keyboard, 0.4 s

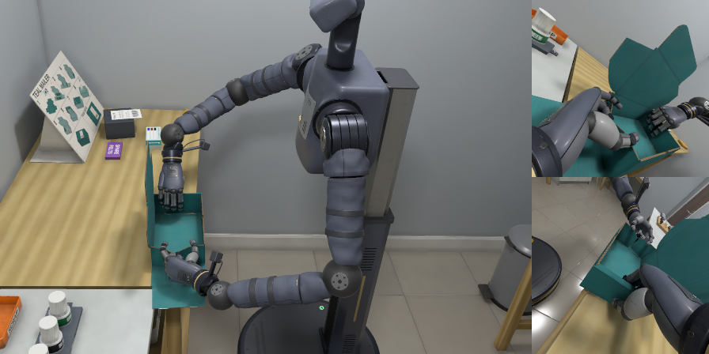R -207 1031 1396, 0 100 0, 11 0 -99, 3, tips 17 37 123, 24 55 126, 5 56 125, -12 58 120, -28 58 109. L -173 1007 1175, -15 10 98, 99 6 14, 38, tips 26 -11 125, 18 -83 126, 6 -43 73, -10 -41 65, -22 -39 58. Base. Camera 1880, 4 54 84, 100 -7 0

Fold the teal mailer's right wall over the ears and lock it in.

R> f8 s1 x3 thumb -1 0 0 index 0 -2 0 L> z4
